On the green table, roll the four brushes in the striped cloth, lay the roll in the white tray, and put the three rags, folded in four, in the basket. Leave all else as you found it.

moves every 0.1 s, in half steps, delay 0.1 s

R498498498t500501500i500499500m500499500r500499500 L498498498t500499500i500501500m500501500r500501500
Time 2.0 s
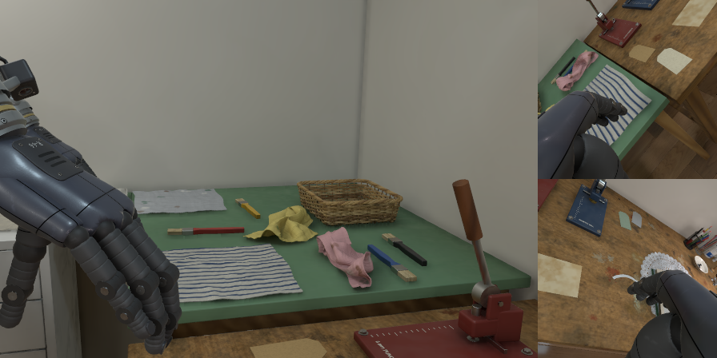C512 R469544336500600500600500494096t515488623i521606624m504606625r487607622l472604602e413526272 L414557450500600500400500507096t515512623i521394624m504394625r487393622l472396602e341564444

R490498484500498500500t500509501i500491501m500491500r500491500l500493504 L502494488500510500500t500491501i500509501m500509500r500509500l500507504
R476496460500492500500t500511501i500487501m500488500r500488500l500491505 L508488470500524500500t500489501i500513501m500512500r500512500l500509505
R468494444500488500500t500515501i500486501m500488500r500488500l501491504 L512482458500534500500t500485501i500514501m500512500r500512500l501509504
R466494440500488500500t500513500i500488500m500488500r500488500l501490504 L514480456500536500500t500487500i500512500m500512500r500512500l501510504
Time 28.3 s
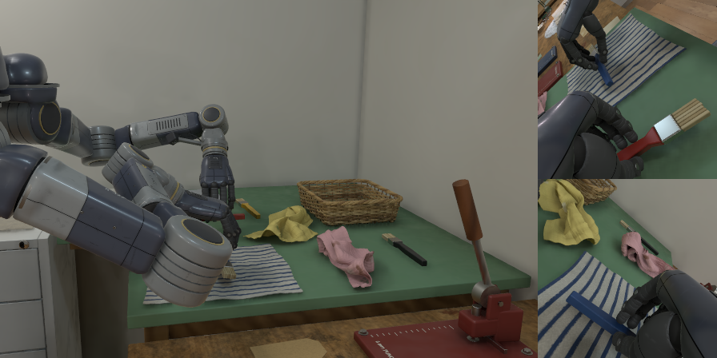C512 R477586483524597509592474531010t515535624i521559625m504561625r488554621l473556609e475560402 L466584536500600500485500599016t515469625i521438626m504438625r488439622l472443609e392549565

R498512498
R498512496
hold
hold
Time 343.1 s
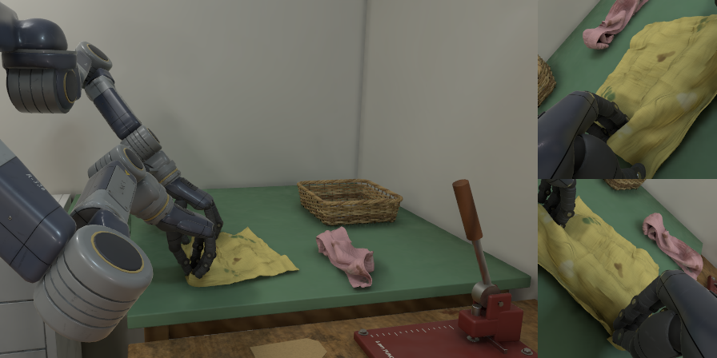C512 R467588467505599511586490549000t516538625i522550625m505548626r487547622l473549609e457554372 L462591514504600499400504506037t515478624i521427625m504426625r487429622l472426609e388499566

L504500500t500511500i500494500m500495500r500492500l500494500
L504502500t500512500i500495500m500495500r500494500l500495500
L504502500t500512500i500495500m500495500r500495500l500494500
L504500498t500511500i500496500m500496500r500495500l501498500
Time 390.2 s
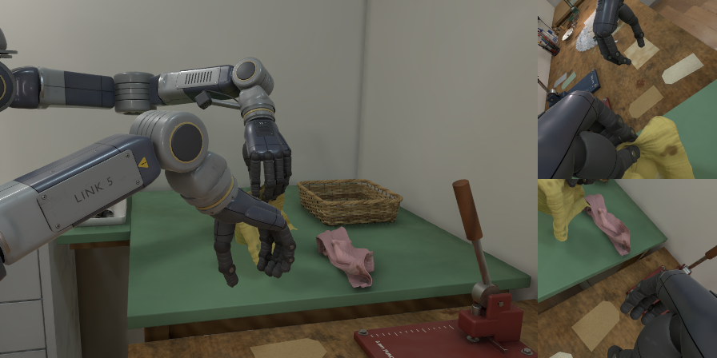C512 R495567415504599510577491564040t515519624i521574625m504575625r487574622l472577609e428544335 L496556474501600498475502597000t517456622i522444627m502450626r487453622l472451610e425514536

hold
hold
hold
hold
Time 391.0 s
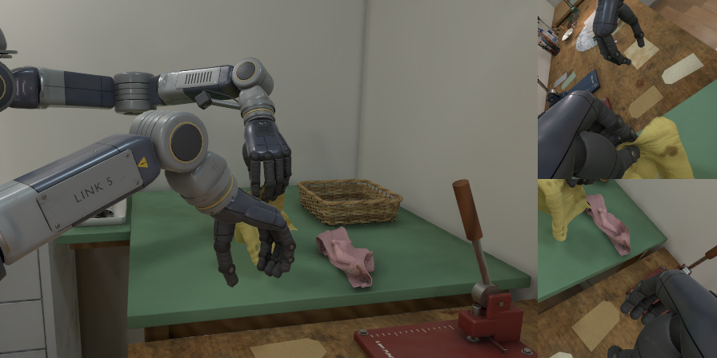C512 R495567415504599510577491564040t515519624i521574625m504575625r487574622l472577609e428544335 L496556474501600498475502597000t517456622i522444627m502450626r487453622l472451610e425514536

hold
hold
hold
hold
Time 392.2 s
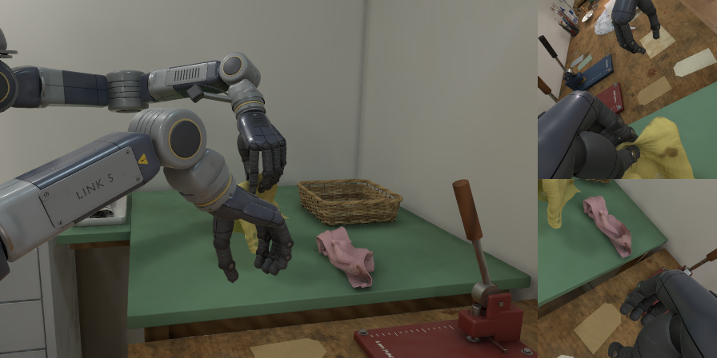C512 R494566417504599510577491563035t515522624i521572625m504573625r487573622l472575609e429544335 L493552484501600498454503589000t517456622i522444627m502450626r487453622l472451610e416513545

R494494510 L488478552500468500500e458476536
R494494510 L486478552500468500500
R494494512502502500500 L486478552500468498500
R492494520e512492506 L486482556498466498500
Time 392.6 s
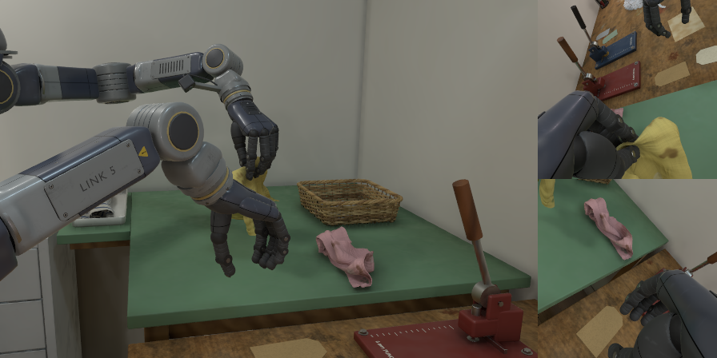C512 R493566419504599510577491563035t515522624i521572625m504573625r487573622l472575609e430544336 L491548494502600498436503577000t517456622i522444627m502450626r487453622l472451610e408509551

R488496526500502500500 L488486558498464498500
R488494530 L490488558498464498500
R490494530500502500500 L490490558500464498500e458482520
R490494530 L490490558500464498500e456474518
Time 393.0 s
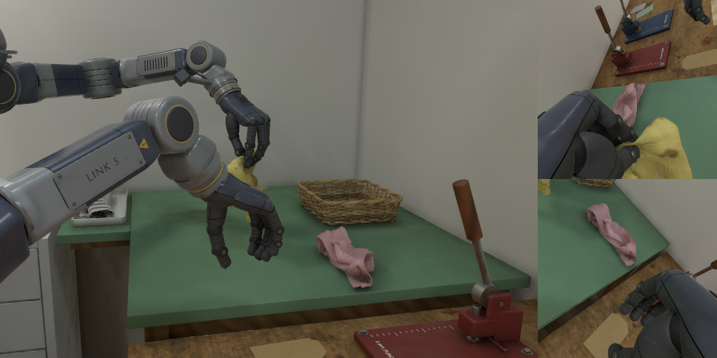C512 R491565425504599510578491562035t515522624i521572625m504573625r487573622l472575609e433542338 L489545507504600497418505557000t517456622i522444627m502450626r487453622l472451610e398507557

R488496530500502500500 L488488558500464496500
R488494530 L488488558498464496500
R488492530500502500500 L490488558498462498500
R488494530500502500500 L490488558500462498500
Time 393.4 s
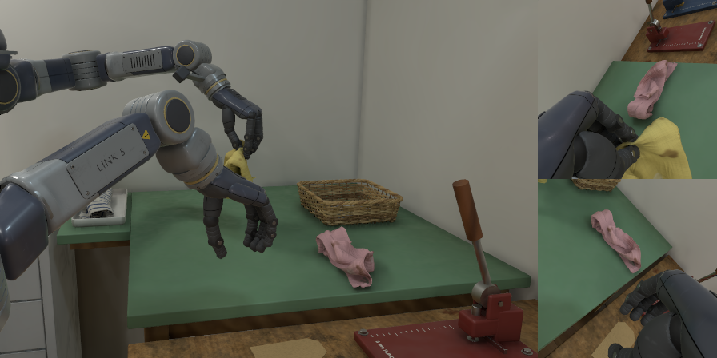C512 R489564432504599510579491560035t515522624i521572625m504573625r487573622l472575609e437542342 L487543520507600498406508532000t517456622i522444627m502450626r487453622l472451610e388502560

R490494528 L490488558500464498500e468474506
R490496530500502500500 L488490560500466496500e470476504
R488496532 L488492564500466496500e474480502
R488496532500502500500 L490494566500466496500e474484502
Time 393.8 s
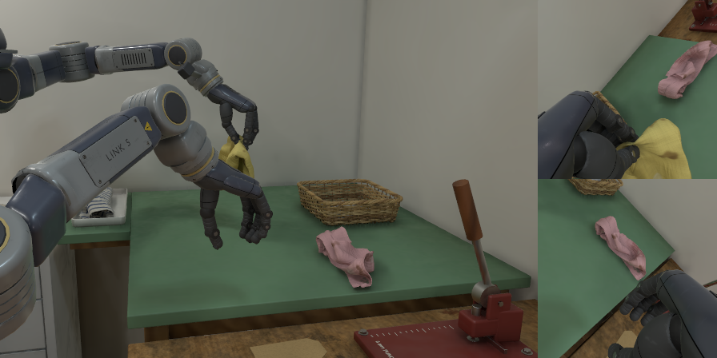C512 R487563439504600509580492559035t515522624i521572625m504573625r487573622l472575609e441541347 L485541533510600500401510506000t517456622i522444627m502450626r487453622l472451610e380497562

R488496530 L490492568502466496500
R488496530500504500500 L490492566502464498500
R488496532 L490492564502464498500e490512504
R490496532 L490492566502466496500
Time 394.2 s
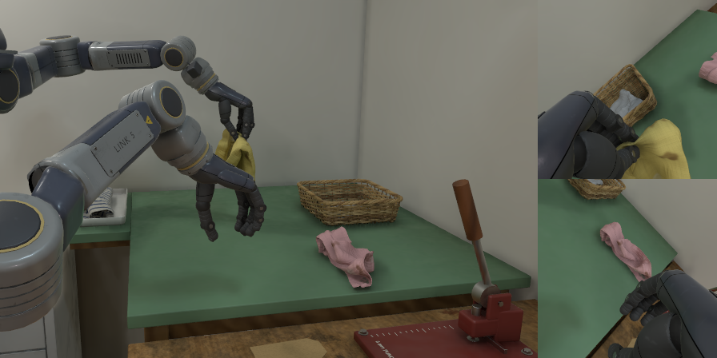C512 R484562446504600509581492558035t515522624i521572625m504573625r487573622l472575609e445540352 L483539549512599503403512479000t517456622i522444627m502450626r487453622l472451610e375494562

R490498528500502500500 L490494562500468496500
R492498516 L492494538500480498500
R496498504 L496496510
hold
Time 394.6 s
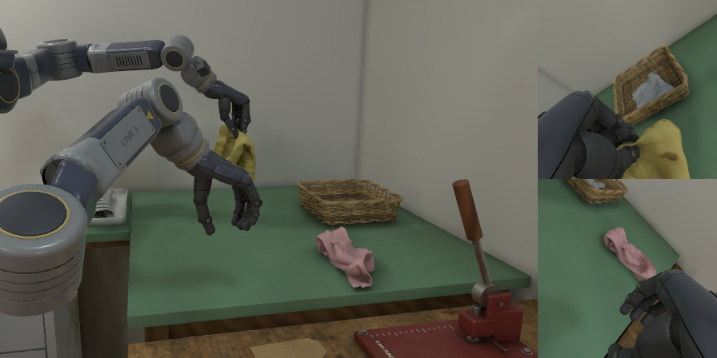C512 R483562451504600509582492557035t515522624i521572625m504573625r487573622l472575609e448539357 L481538560513599505409514461000t517456622i522444627m502450626r487453622l472451610e373496562

hold
hold
hold
hold
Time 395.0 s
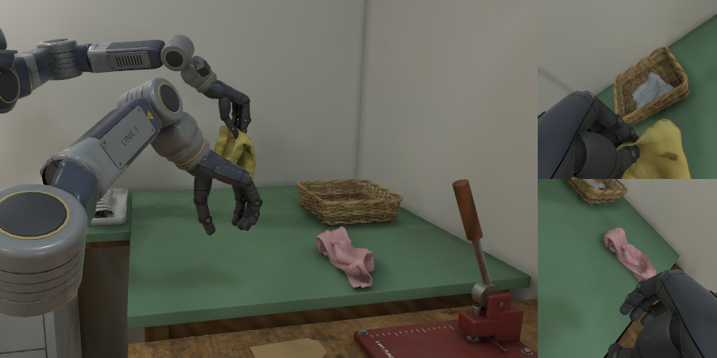C512 R483562451504600509582492557035t515522624i521572625m504573625r487573622l472575609e448539357 L481538559513599505409514462000t517456622i522444627m502450626r487453622l472451610e373496562

R498498496 L500498496
hold
hold
hold
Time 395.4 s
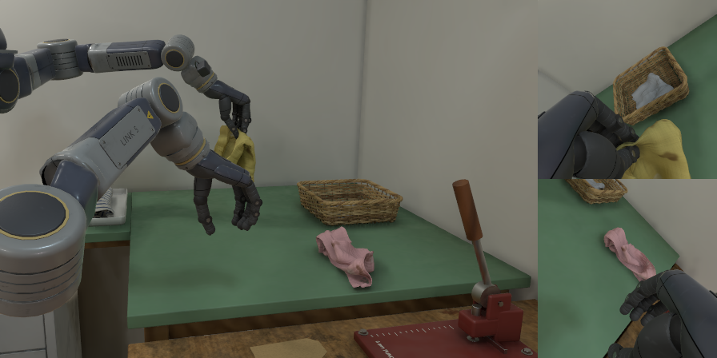C512 R483562451504600509582492557035t515522624i521572625m504573625r487573622l472575609e448539357 L482538559513599505409514462000t517456622i522444627m502450626r487453622l472451610e373496562

hold
hold
Le506516502
L498496496e508536504
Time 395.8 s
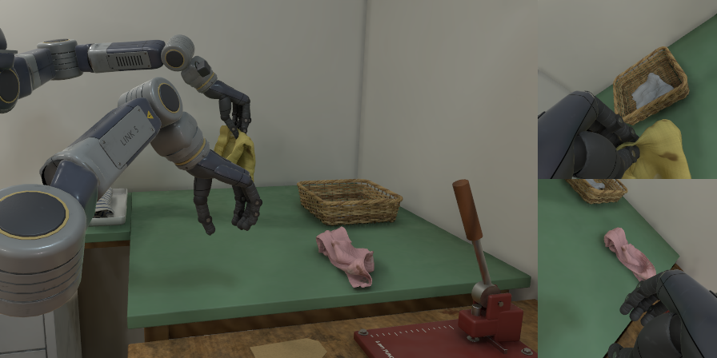C512 R483562451504600509582492557035t515522624i521572625m504573625r487573622l472575609e448539357 L482538559513599505409514462000t517456622i522444627m502450626r487453622l472451610e373497563

R498500498e500498496 Le510540502
Re500496496 L498498498
hold
hold
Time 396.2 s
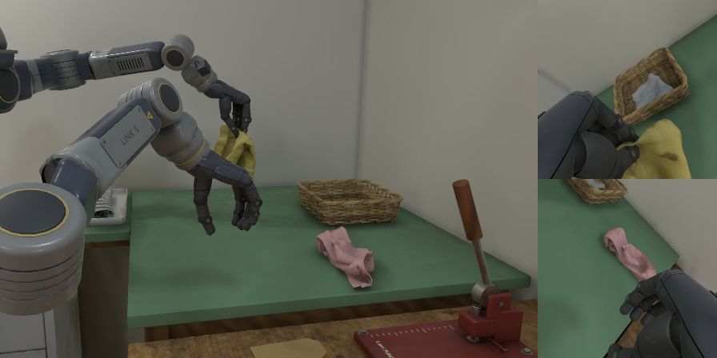C512 R483562451504600509582492557035t515522624i521572625m504573625r487573622l472575609e448539357 L482538559513599505409514462000t517456622i522444627m502450626r487453622l472451610e374502563

hold
B505501495
B517502483
B530503470
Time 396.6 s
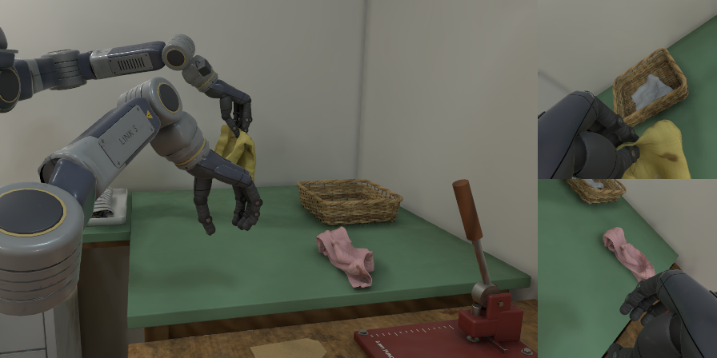C512 R484561450504599509582491556035t515522624i521572625m504573625r487573622l472575609e448539357 L483538558513599505408514463000t517456622i522444627m502450626r487453622l472451610e375502563

B538504463
B538504463
B531503470
B518502482
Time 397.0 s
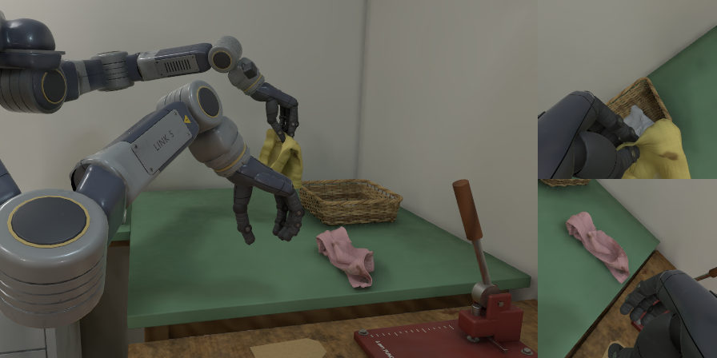C512 R502563440504600508588492547035t515522624i521572625m504573625r487573622l472575609e454539352 L514539548513599504405513473000t517456622i522444627m502450626r487453622l472451610e403502565

hold
hold
R492496500500500498500
hold
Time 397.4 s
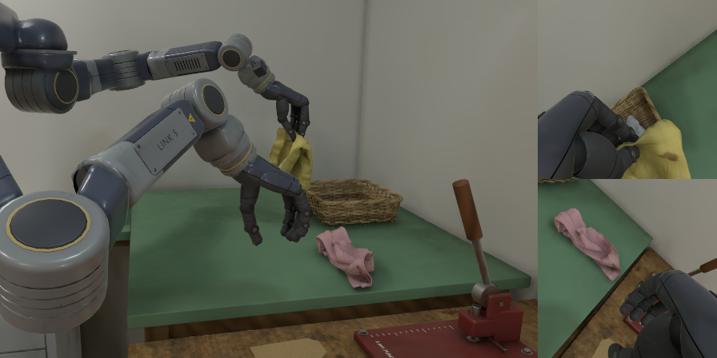C512 R502561438506599509589491545035t515522624i521572625m504573625r487573622l472575609e456539350 L515537546514599504404514475000t517456622i522444627m502450626r487453622l472451610e410502565

hold
hold
R498498498
hold
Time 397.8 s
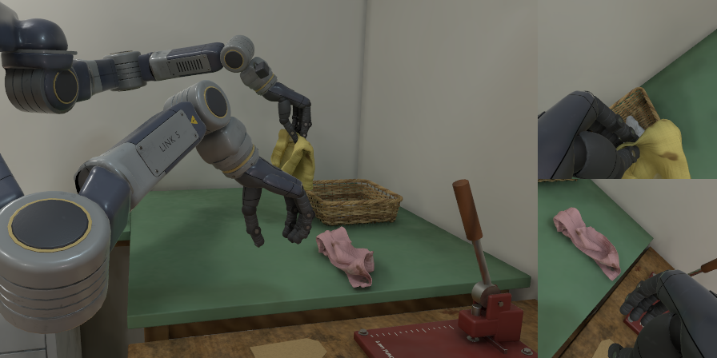C512 R504562438505600508589491545035t515522624i521572625m504573625r487573622l472575609e456539350 L517539545513599503404514475000t517456622i522444627m502450626r487453622l472451610e411502564

hold
hold
hold
hold
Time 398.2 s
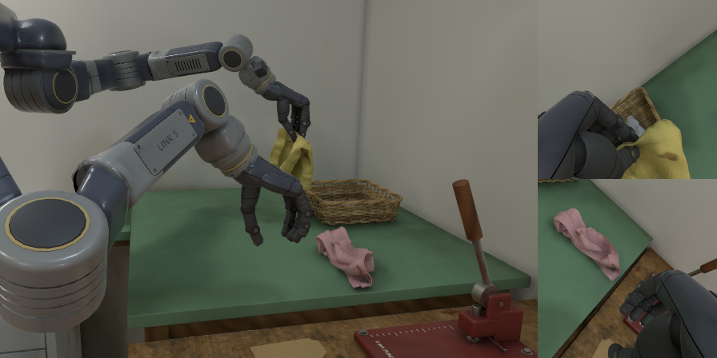C512 R503562438505599508589491545035t515522624i521572625m504573625r487573622l472575609e456539350 L517538546513599503404514475000t517456622i522444627m502450626r487453622l472451610e411502564

L514498530502494494500
L532496560504490488500
L540496572504488484500e510512498
L540496574506488484500
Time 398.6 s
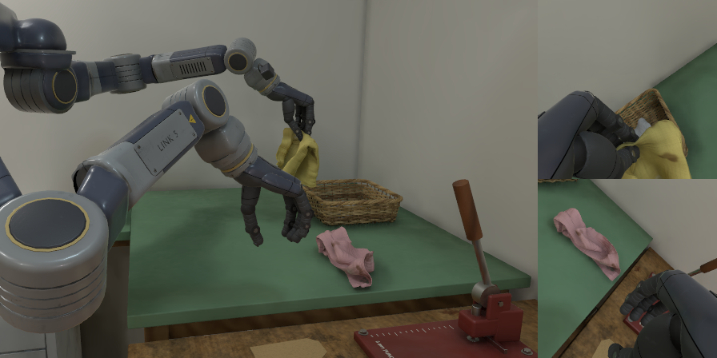C512 R503562438505599509589491545035t515522624i521572625m504573625r487573622l472575609e456539350 L521538554519598506406520470000t517456622i522444627m502450626r487453622l472451610e411504564

L540494572506488484500
L542494570506488484500
L552498568508486480500
L566500562512484476500e542518486
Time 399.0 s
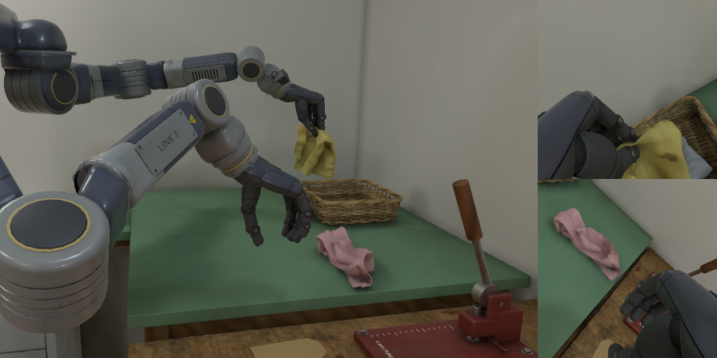C512 R503562438505599508589491545035t515522624i521572625m504573625r487573622l472575609e456539350 L531537571529595512413531463000t517456622i522444627m502450626r487453622l472451610e414507564

Re500502500 L572502560512484474500e552518478
L574504558512484474500i496529487e558528472
L572512546514484474500e564536466
L570518532514486476500e564538458
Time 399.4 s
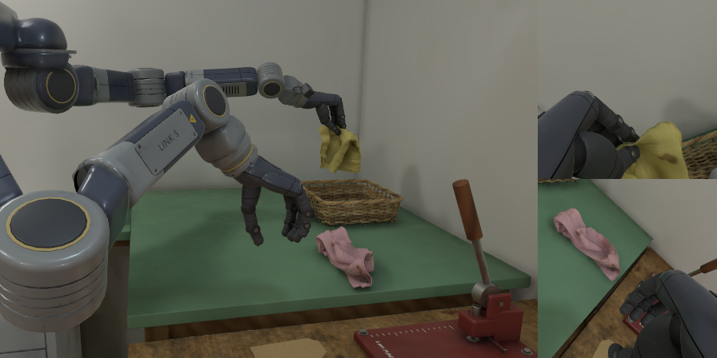C512 R503561438505599508589491545035t515522624i521572625m504573625r487573622l472575609e456539350 L548539585543587524425550457000t517456623i523444627m502450626r487453622l472451610e425512560

L568520526514488476500t503467481e570538452
L564520524514490476500
L544534514510494484500
L524542506506496492500
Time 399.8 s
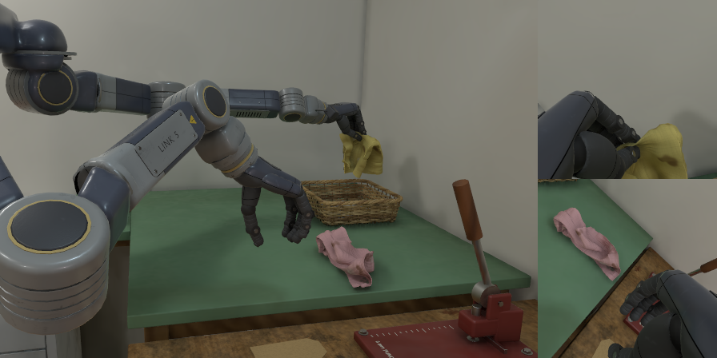C512 R503562438505599508589491545035t515522624i521572625m504573625r487573622l472575609e456539350 L562544592554576536437565457000t517457623i523444627m502450626r487453622l472451610e439519550

L514544506504498494500
L510542504504500494500
L504528500
hold
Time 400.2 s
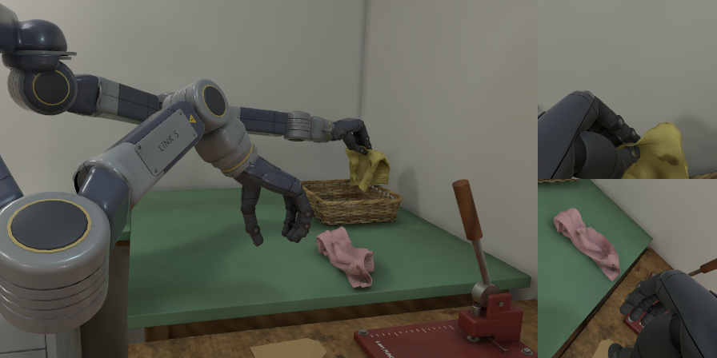C512 R503562438505599508589491545035t515522624i521572625m504573625r487573622l472575609e456539350 L566554594556573539440568458000t517457623i523444627m502450626r487453622l472451610e445526543

hold
L496494496
hold
hold
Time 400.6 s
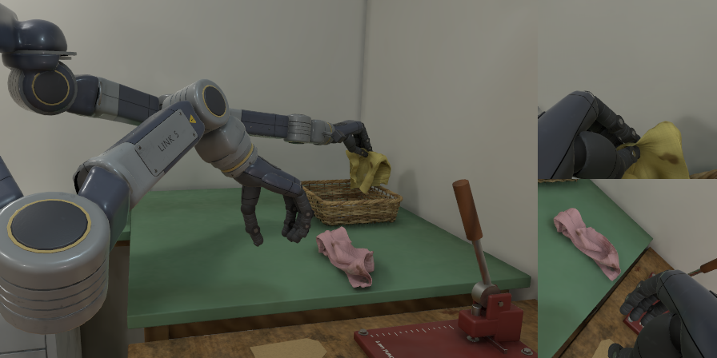C512 R503562438505599508589491545035t515522624i521572625m504573625r487573622l472575609e456539350 L566554594556573539440568459000t517456623i523444627m502450626r487453622l472451610e446527542

hold
L496494496
hold
hold
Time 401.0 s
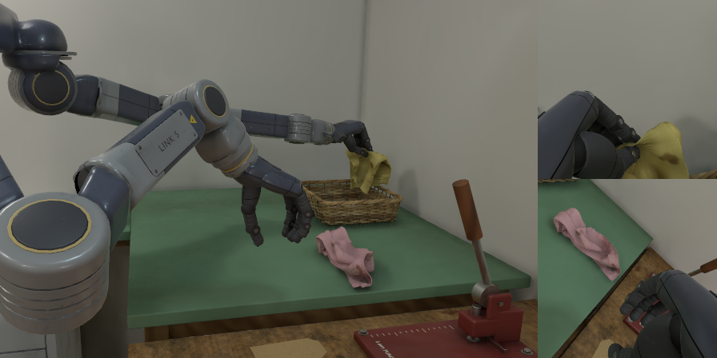C512 R503562438505599508589491545035t515522624i521572625m504573625r487573622l472575609e456539350 L566554594556573539440568459000t517456623i523444627m502450626r487453622l472451610e446527542

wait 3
L492516492496500506500
L488534488492500512500
L484534486490500514500
L480526486492500512500
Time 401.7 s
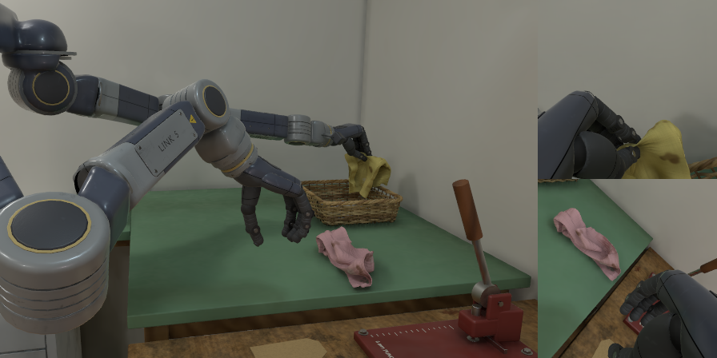C512 R503562438505599508589491545035t515522624i521572625m504573625r487573622l472575609e456539350 L565558593553577537437564457000t517457623i523444627m502450626r487453622l472451610e445527542

L478522484492500512500
L478522482492500512500
L478522480492500512500
L476524480490498514500e492498506
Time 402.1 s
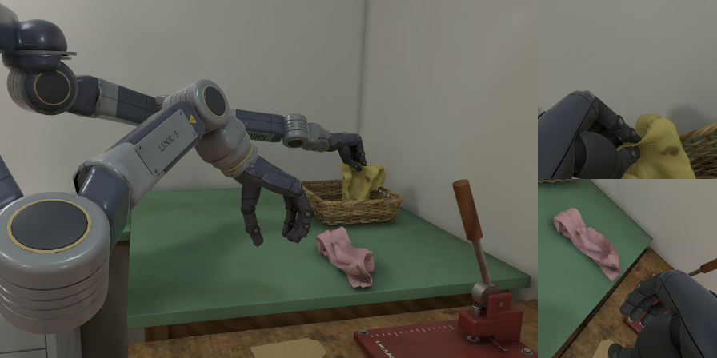C512 R503562438505599508589491545035t515522624i521572625m504573625r487573622l472575609e456539350 L561564590546583532432555453000t517457623i523444627m502450626r487453622l472451610e442528545

L474524482490498514500e494494508
L474524482490500514500
L476524480490500514500
L476524480490498514500
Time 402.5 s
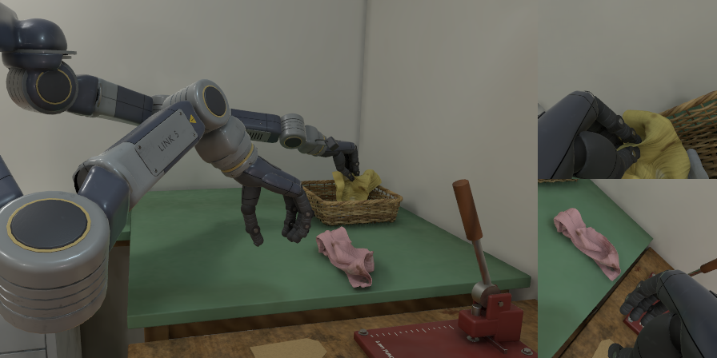C512 R503562438505599508589491545035t515522624i521572625m504573625r487573622l472575609e456539350 L556570586537590526427545448000t517457623i523444627m502450626r487453622l472451610e440527547

L474524480490498516500
L472524480488498518500
L472524480486498520500
L474524482488498518500
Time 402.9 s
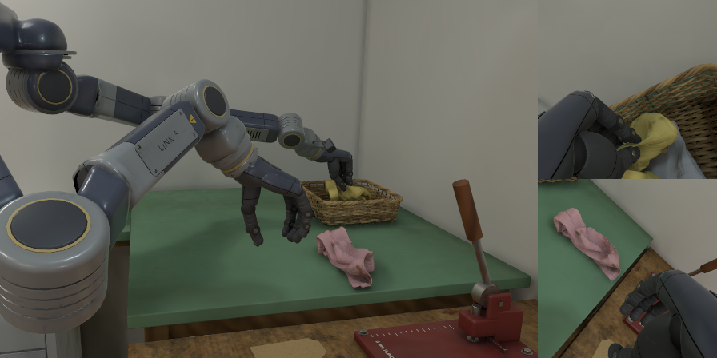C512 R503562438505599508589491545035t515522624i521572625m504573625r487573622l472575609e456539350 L550577581524596517423529444000t517457623i523444627m502450626r487453622l472451610e438528548

L484514488492498512500
hold
hold
hold
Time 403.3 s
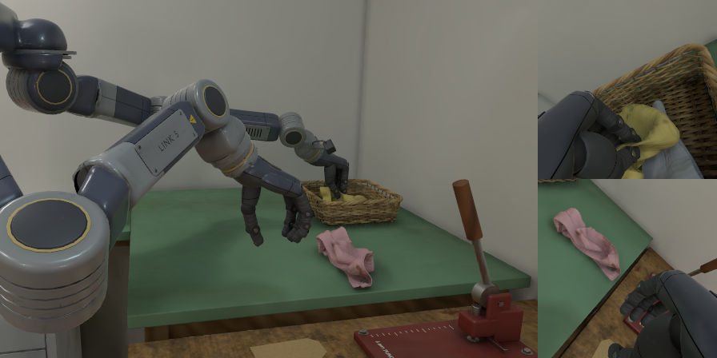C512 R503562438505599508589491545035t515522624i521572625m504573625r487573622l472575609e456539350 L547580579516598512421520442000t517457623i523444627m502450626r487453622l472451610e439528548

hold
hold
L498498500
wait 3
L488506492498500502500
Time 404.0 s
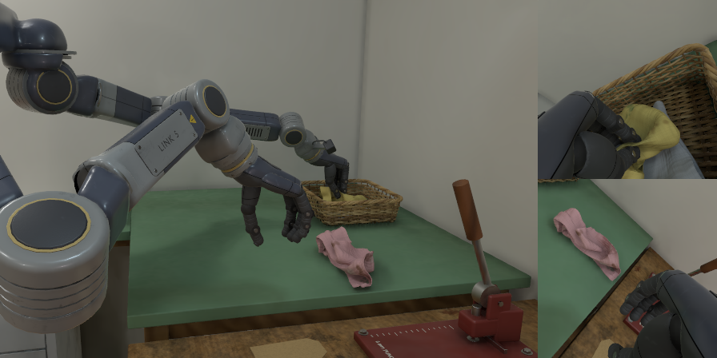C512 R503562438505599508589491545035t515522624i521572625m504573625r487573622l472575609e456539350 L547580579516598512421520442000t517457623i523444627m502450626r487453622l472451610e439528548

L478514484496500506500
L476518484496500508500
L480514488496500506500
L488508492496500504500
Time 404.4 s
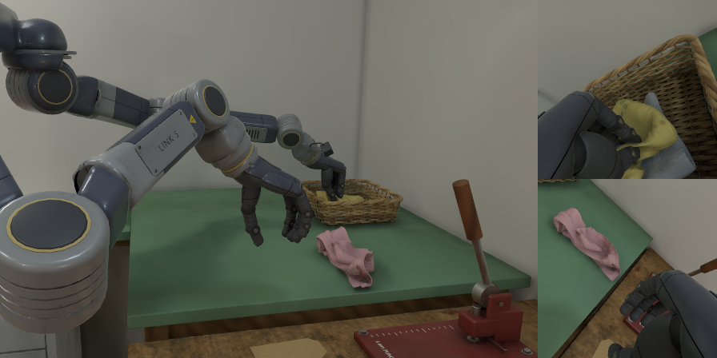C512 R503562438505599508589491545035t515522624i521572625m504573625r487573622l472575609e456539350 L543584576512599510421516441000t517457623i523444627m502450626r487453622l472451610e437530549

hold
hold
hold
hold
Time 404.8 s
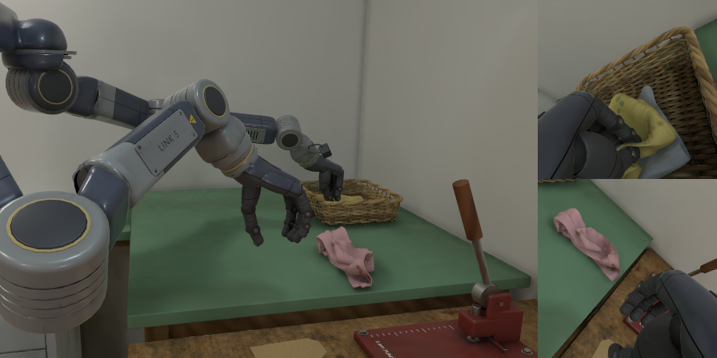C512 R503562438505599508589491545035t515522624i521572625m504573625r487573622l472575609e456539350 L542584576511599508420514441000t517457623i523444627m502450626r487453622l472451610e437530549

Lt503470483i495526488m503510494r500499500l500499500
Lt501485493i497511496m502501497r500493500l499493500
Lt498506500i498497498m500489500r500488501l499486501
Lt497515502i498493498m499488500r500487500l500486500
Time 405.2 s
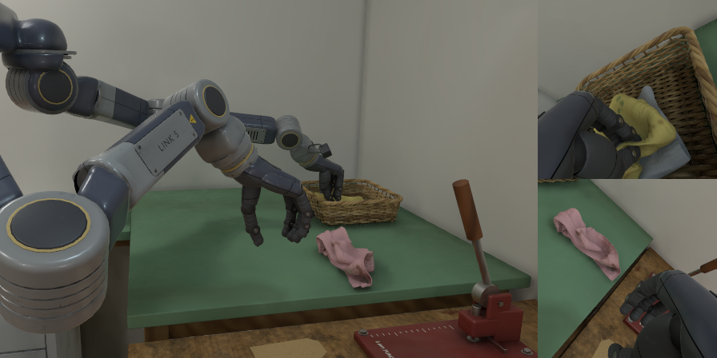C512 R503562438505599508589491545035t515522624i521572625m504573625r487573622l472575609e456539350 L542584576511599508420514441000t518456622i523443627m505448626r487449622l472447610e437530549

Lt498518503i498490498m499487500r501492499
Lt499514502i499491499r500492499l501494499
Lt500505500i500496500m500497499l501496499
hold
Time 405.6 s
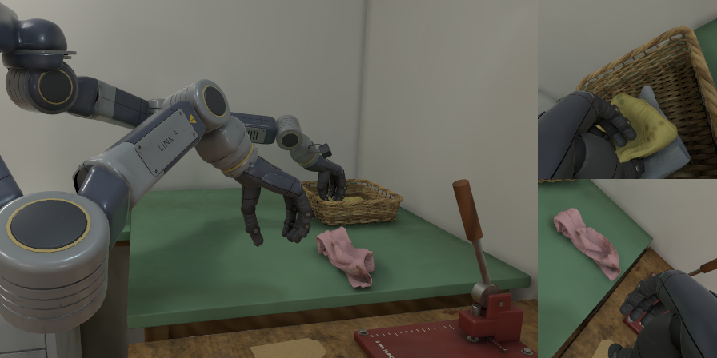C512 R503562438505599508589491545035t515522624i521572625m504573625r487573622l472575609e456539350 L542584576511599508420514441024t515473625i521434625m504434625r487437621l472434609e437530549

L496490498m501500500r500498500l500498500
L496472498m500499500l500498500
L494452504500502500500t500503500i500497500m500496500r500496500l500496500
L490436514500508502500e494468514
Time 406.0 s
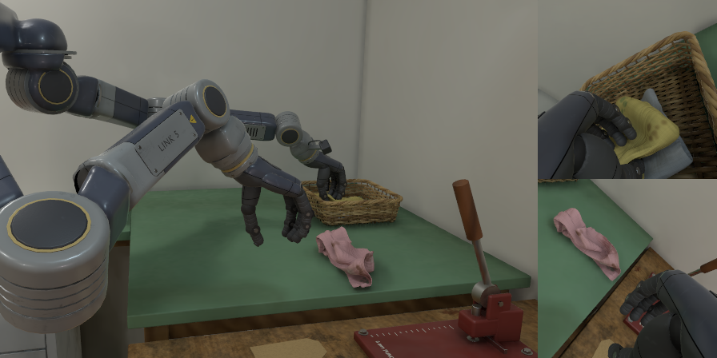C512 R503562438505599508589491545035t515522624i521572625m504573625r487573622l472575609e456539350 L542579576511599508420514442025t515473624i521433625m504433625r487433621l473431609e436528550

L482432524498514504500t500506500i500494500m500495500r500494500l500494500e488464518
L470440530496518506500l500496500
L464448536496520506500
L464452538496520506500
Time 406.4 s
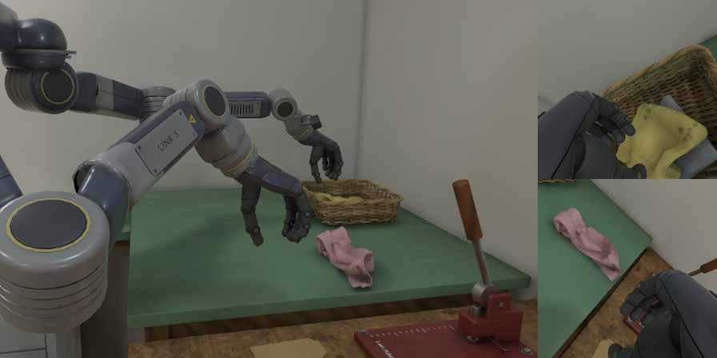C512 R503562438505599509589491545035t515522624i521572625m504573625r487573622l472575609e456539350 L538568582509599505414510450035t515478624i521428625m504428625r487427621l473426609e433523554

L470460530498516504500
L484478512
L494492500500502500500
hold
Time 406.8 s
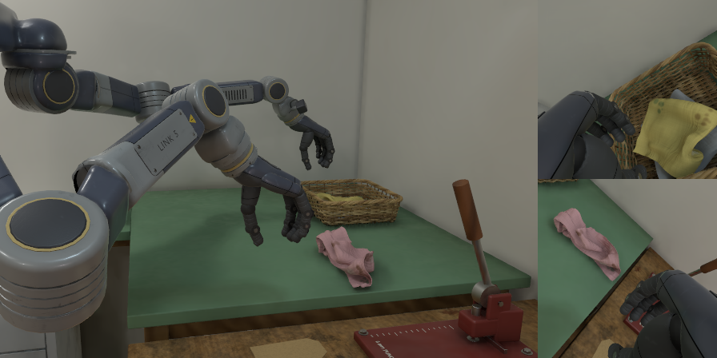C512 R503562438505599508589491545035t515522624i521572625m504573625r487573622l472575609e456539350 L533562587507600503409507458036t515479624i521428625m504428625r487427621l472425609e429520556

hold
hold
L504510490500496502500t500497500i500503500m500503500r500503500l500504500
L512522482500490504500t500495500i500505500m500504500r500505500l500505500
L516526478498488502500m500504500l500505500
